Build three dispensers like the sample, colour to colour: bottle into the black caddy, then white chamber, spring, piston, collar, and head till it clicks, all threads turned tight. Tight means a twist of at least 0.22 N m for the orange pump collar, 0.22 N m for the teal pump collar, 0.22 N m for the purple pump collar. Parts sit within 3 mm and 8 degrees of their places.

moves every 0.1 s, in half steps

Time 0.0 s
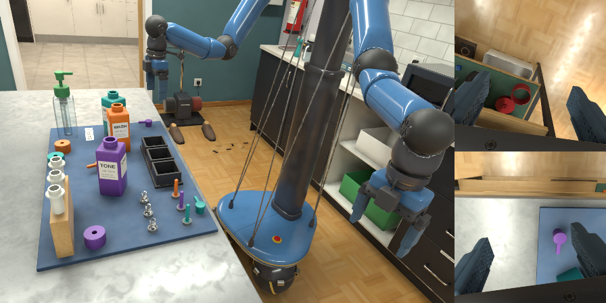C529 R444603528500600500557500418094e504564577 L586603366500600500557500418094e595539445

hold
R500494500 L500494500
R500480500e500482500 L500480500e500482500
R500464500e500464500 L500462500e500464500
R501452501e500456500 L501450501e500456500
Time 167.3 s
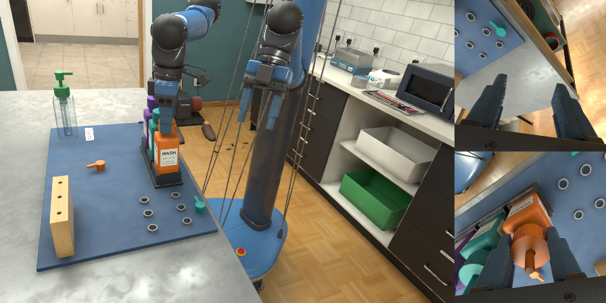C529 R470588432500600500492500400040e483524510 L522570409484591461592500461056e556563492

R500502500500618500500
R499502501501618501500
R499502501500616500500
R499502501500612500500
R500502500500600500510
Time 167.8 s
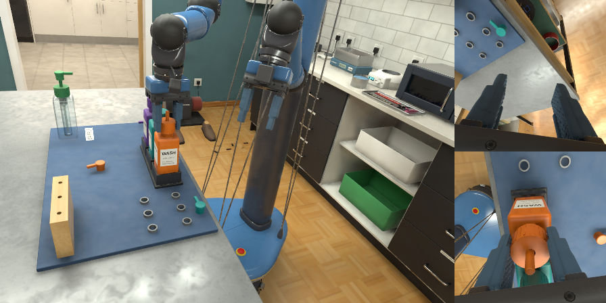C529 R470589431500600500413500451040e483524510 L522570409484591461592500461056e556563492

R500502500500572500500
R500502500500538500500
R500502500500490500500
R500500500500444500500
R500498500500410500500
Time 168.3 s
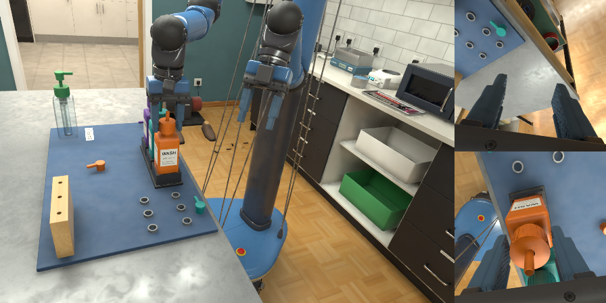C529 R470589431500600500410500457050e483524510 L521570409484591461592500461056e556563492

R501498501500392500500
R501500501500384500500
R500500500500382500500
R500500500500382500500
R500498500500382500500
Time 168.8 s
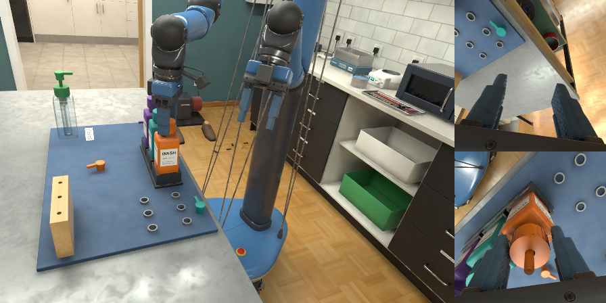C529 R470589432500600500497500400050e484524510 L522570409484591461592500461056e556563492

R500500500500382500500
R500500500500382500500
R500498500500382500500
R500498500500382500500
R499500501500382500500
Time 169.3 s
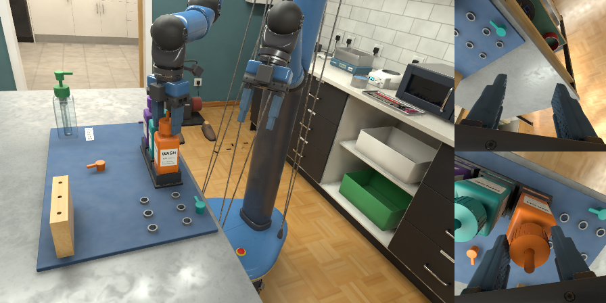C529 R470589431500600500583500444050e483524510 L522570409484591461592500461056e556563492

R499500501500382500500
R501500501500382500500
R501500501500382500500
R500500500500382500500
R500498500500382500500
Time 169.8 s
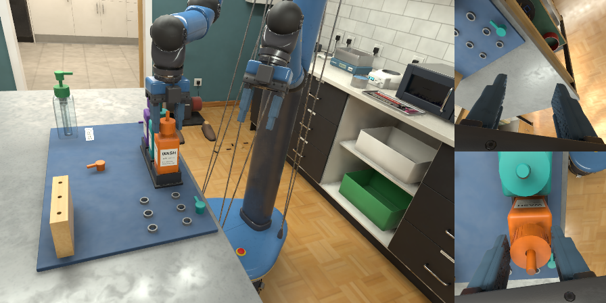C529 R470589432500600500580500559050e483524510 L522570409484591461592500461056e556563492

R500498500500384500500
R500500500500384500500
R500500500500388500500
R500500500500400500486
R500498500500428500500
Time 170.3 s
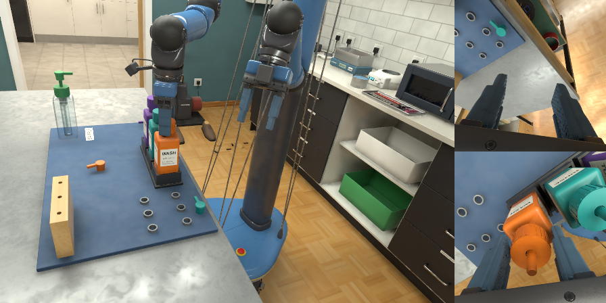C529 R470589432500600500493500600050e483523510 L521570409484591461592500461056e556563492

R500498500500458500500
R501500501499480501500
R501500501
hold
hold
R500500500501500499495
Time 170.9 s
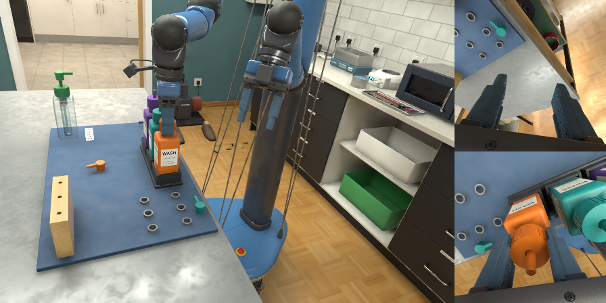C529 R470589432500600500480500598040e484524510 L521570409484591461592500461056e556563492

hold
hold
R501500501500500500500
hold
hold
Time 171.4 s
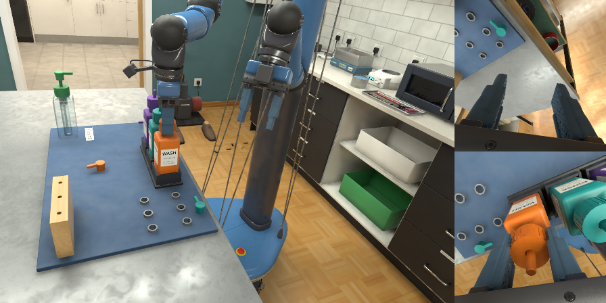C529 R470589432500600500480500598040e484524510 L521570409484591461592500461056e556563492

R500500500500532500500
R500500500500566500500
R500500500500592500500
R500500500500608500500
R500500500500616500500
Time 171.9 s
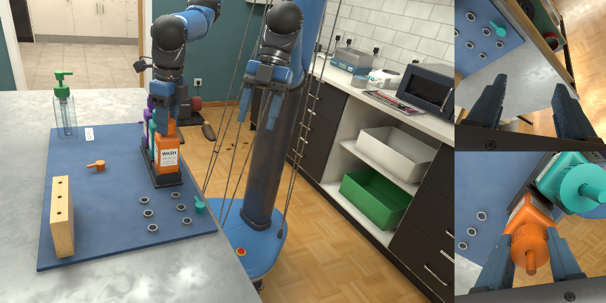C529 R470589432500600500543500590040e484524510 L521570409484591461592500461056e556563492

R500500500500618500500
R500500500500618500500
R500500500500618500500
R500500500500618500500
R500500500500618500500
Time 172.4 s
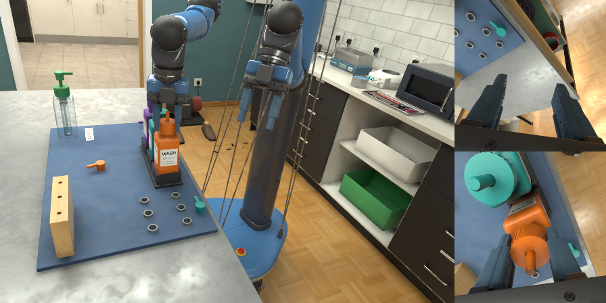C529 R470589432500600500600500502040e483524510 L522570409484591461592500461056e556563492

R500500500500618500500
R500500500500618500500
R500500500500618500500
R500500500500618500500
R500500500500618500500
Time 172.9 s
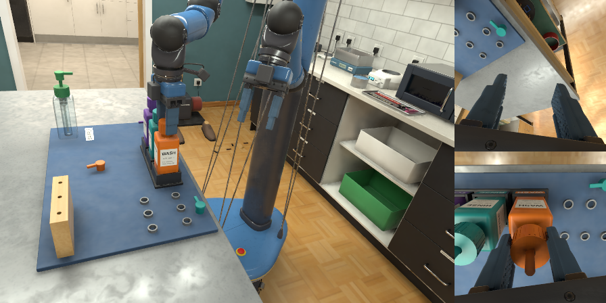C529 R470589432500600500546500411040e483524510 L522570409484591461592500461056e556563492

R500500500500618500500
R500500500500618500500
R500500500500618500500
R500500500500618500500
R500500500500618500500
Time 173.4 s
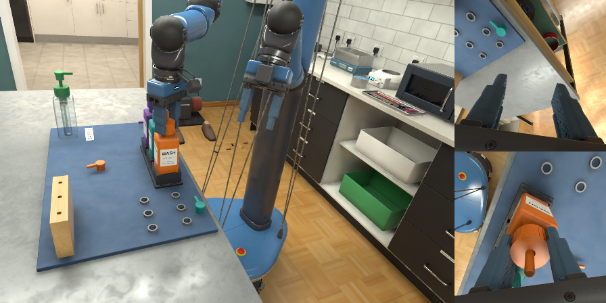C529 R470589431500600500441500420040e483523510 L521570409484591461592500461056e556563492

R501500501500612500500
R501500501500600500510
R500500500500572500500
R500500500500538500500
R500500500500490500500
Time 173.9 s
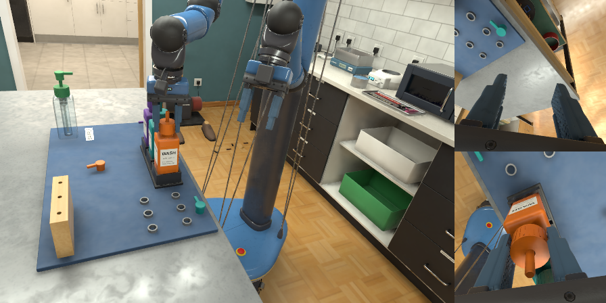C529 R470589431500600500402500482040e483524510 L521570409484591461592500461056e556563492

R500500500500444500500
R500498500500410500500
R501498501500390500500
R501500501500384500500
R500500500500382500500
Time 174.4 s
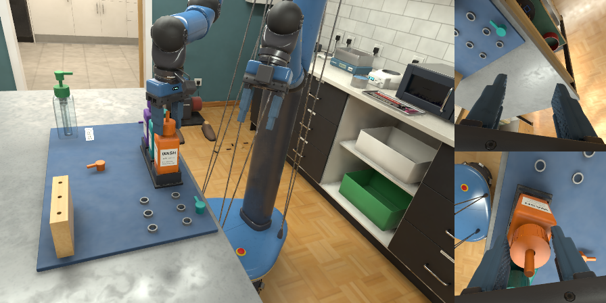C529 R470589432500600500436500423050e484524510 L521570409484591461592500461056e556563492

R500500500500382500500
R500500500500382500500
R499500501500382500500
R499498501501382499500
R501500501501382499500
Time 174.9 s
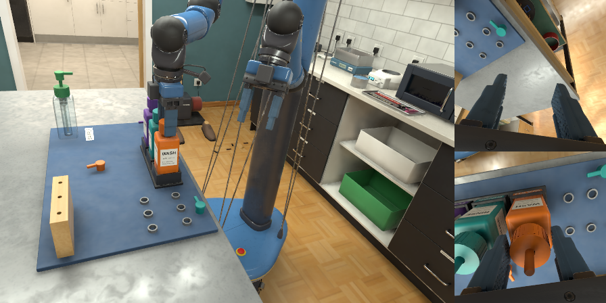C529 R470590432500600500551500414050e483524510 L522570409484591461592500461056e556563492

R500500500500384500500
R500500500500382500500
R500498500500382500500
R500498500500382500500
R501500501500382500500
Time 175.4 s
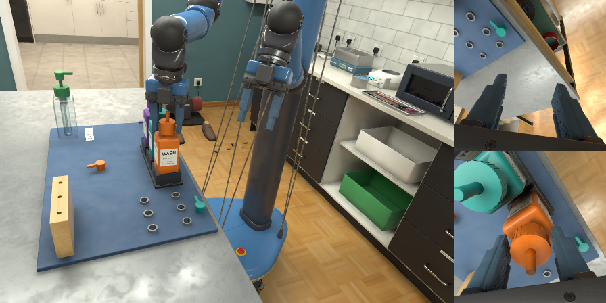C529 R470589431500600500600500496050e483524510 L522570409484591461592500461056e556563492

R501500501500382500500
R500500500500382500500
R500500500500382500500
R500498500500384500500
R500498500500390500500
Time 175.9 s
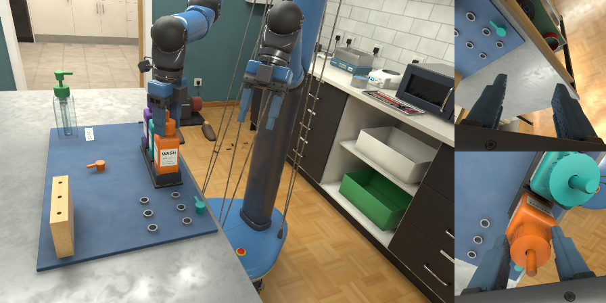C529 R470589431500600500537500593050e484524510 L521570409484591461592500461056e556563492

R500500500500400500486
R500500500500428500500
R500500500500458500500
R501498501500480500500
hold
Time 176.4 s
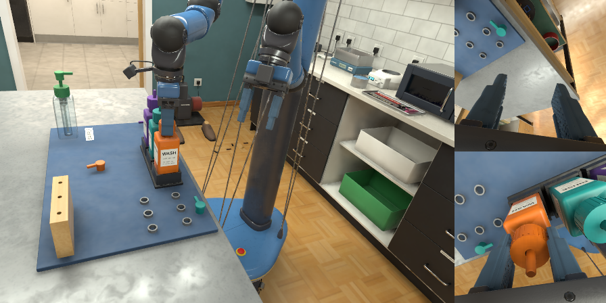C529 R470589431500600500481500598040e484524510 L521570409484591461592500461056e556563492

R500500500
R500500500500500500495
hold
hold
R500500500500532500500
R500500500500566500500
